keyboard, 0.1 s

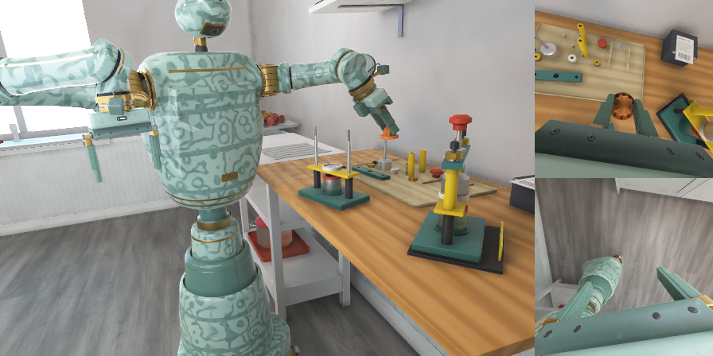R -301 161 687, 1 100 -1, -80 0 -60, 110. L 323 155 931, 56 82 10, 21 -2 -98, 34. Base. Camera 1241, -2 28 96, 100 7 0

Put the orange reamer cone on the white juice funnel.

L> a20 r12 q3 x5
